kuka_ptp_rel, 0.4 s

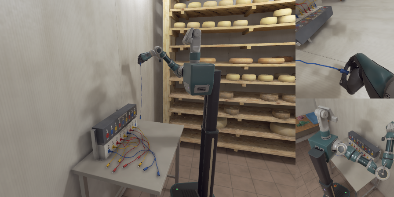R joints -34 76 78 115 86 -72 -58, 440 -480 614, 64 -52 -57, 64 77 0, 2, tips 18 34 106, 18 58 108, 7 45 65, -10 42 58, -22 41 52. Torso joints 868. Base. Camera 480 1237 733, -6 -96 -27, -100 7 -2

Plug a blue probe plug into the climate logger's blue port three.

PTP_REL {A1 2.67, A2 -4.12, A3 10.46, A4 8.57, A5 4.88, A6 -11.98, A7 4.09}
GRIP(0.0)
SET_thumb({thumb_x 0.3, thumb_y 1.7, thumb_z -0.2})
SET_index({index_x 0.5, index_y -2.2, index_z -1.5})
SET_middle({middle_x 0.0, middle_y 0.0, middle_z -1.1})
SET_torso({t1 -1.0})
